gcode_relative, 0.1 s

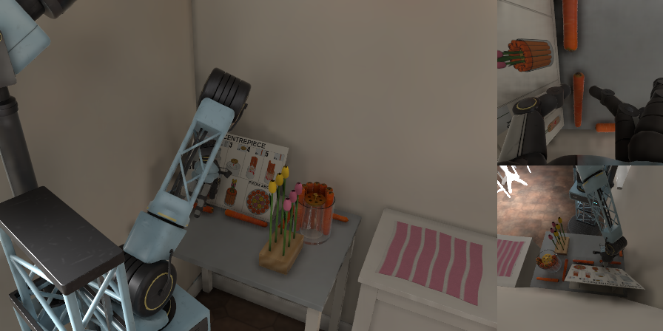R 627 382 811, 0 0 -100, -97 -26 0, 33, tips 0 -30 176, 30 124 157, 0 27 178, -30 123 159. Base. Camera -316 -678 1806, 64 57 -51, 68 -74 2

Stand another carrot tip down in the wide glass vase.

G91 G1 X-0.9 Y-0.5 Z-8.3 A-0.1 B-0.4 C-0.2 S33.8
